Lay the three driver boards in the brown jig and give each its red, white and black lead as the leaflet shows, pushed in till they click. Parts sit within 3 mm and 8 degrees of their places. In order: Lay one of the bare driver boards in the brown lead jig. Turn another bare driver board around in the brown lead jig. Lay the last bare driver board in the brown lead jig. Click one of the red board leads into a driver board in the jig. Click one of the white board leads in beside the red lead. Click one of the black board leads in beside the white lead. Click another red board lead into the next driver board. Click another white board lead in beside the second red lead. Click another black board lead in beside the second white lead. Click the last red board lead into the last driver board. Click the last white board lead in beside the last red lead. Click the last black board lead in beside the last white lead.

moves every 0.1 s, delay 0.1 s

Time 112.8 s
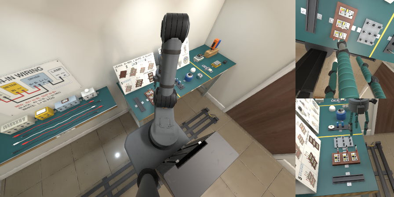C558 R525670378500600500496500600071e523544351

done
